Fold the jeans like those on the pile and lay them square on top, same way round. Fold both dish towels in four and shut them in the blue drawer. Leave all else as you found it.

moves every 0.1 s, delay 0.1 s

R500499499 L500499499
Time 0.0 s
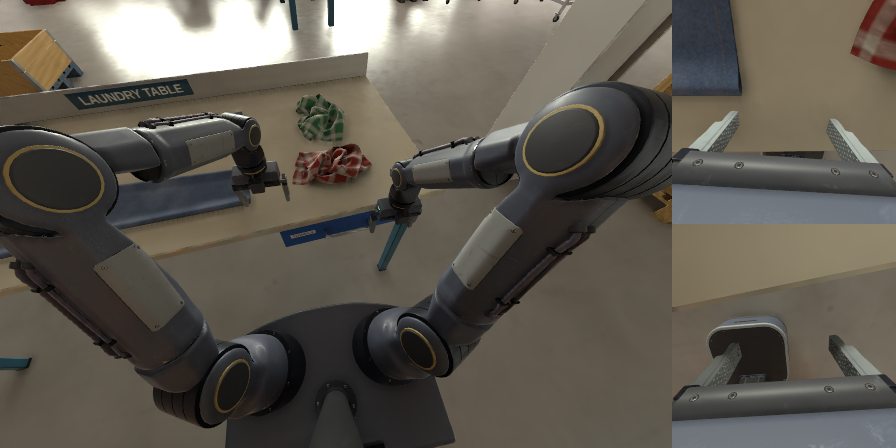C558 R543649344500600500598500518110e561532294 L450631356500600500598500518110e429538288 E490558

E510498
E534492
E567483
E601474
E623469
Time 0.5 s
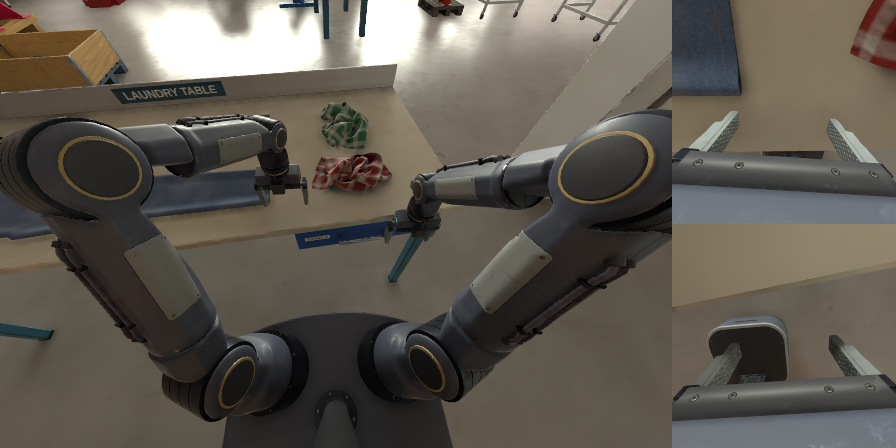C555 R565650332500600500600500497110e572533280 L476632363500600500600500497110e442539301 E502555

E631467
E620470
E594476
E559485
hold
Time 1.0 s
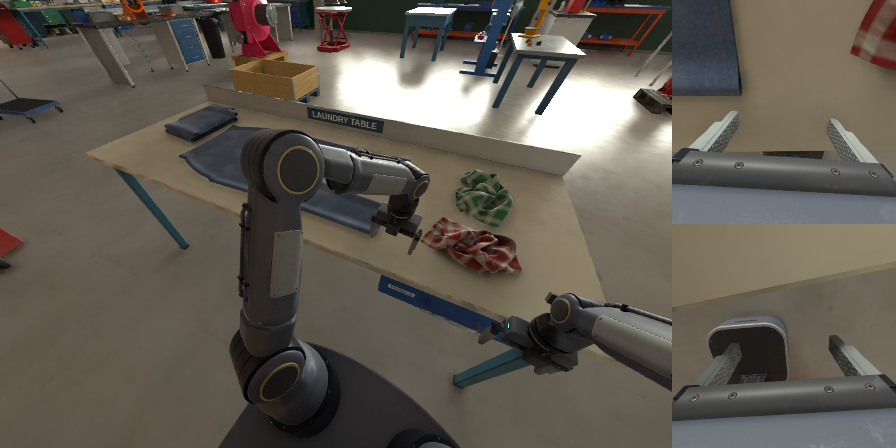C546 R608652280500600500582500443110e585536232 L550634354500600500582500443110e488542320 E535546

hold
hold
hold
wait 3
R499496500e500497501 L499496500e501497500
R499491500e500491501 L499491500e501492500
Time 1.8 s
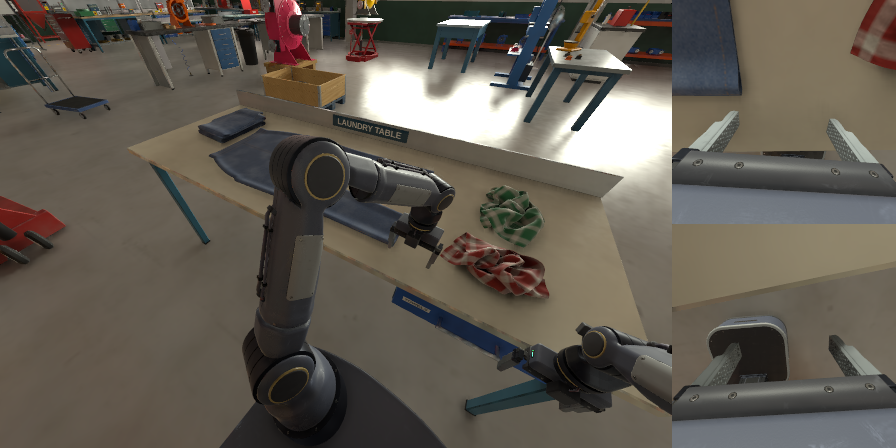C546 R610652276500600500580500440110e585536229 L554634352500600500580500440110e491542320 E537546

R500484500e501485501 L500484499e500485501
R500480499e501480501 L500480499e500481501
R500474499e499477499 L499474499e500477500
R499472499e498477497 L499472500e499477499
R499474500e499478498 L499474499e500478499
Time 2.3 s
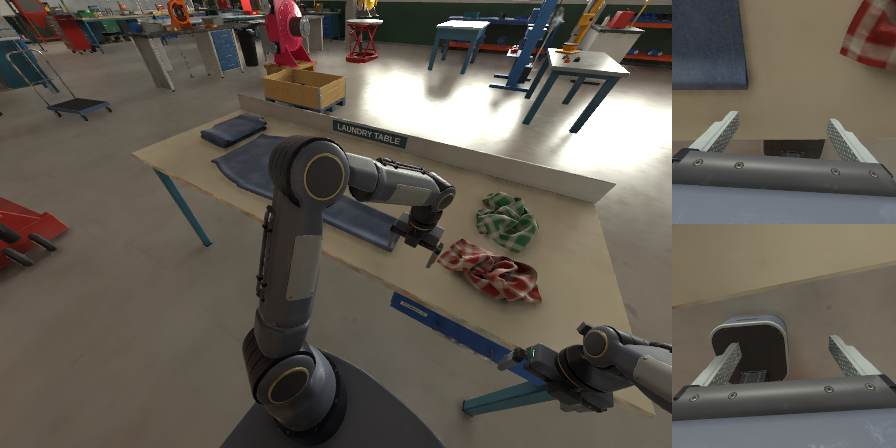C546 R610651276500600500580500440110e585536228 L554633352500600500580500440110e490542320 E537546

R499477500e500479500 L500477499e500479500
R499480499e501479502 L500480499e501479501
R500479499e501478501 L499479500e501479501
R499478499e501479501 L499478500e501479500
R499476500e500478500 L499476500e500478500
